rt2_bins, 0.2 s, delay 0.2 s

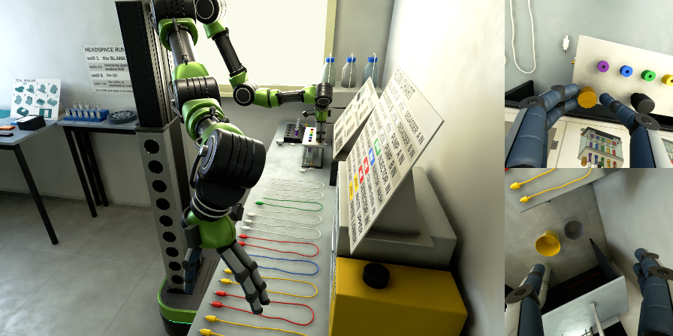R 342 -879 322, 17 -27 -95, 91 -33 26, 126, tips 0 -75 146, 12 74 147, -12 74 147. L 563 206 157, 0 0 -100, -1 100 0, 30, tips 0 24 145, 12 -23 147, -12 -24 147. Base. Camera 458 -1247 757, -13 87 -47, 99 13 -3

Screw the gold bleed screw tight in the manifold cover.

0 128 128 128 128 128 128 0 128 128 128 128 128 128 128 128 128 129 128 127 128 128 128 211 128 125 128 128 132 128 128 132 128 128 128 128
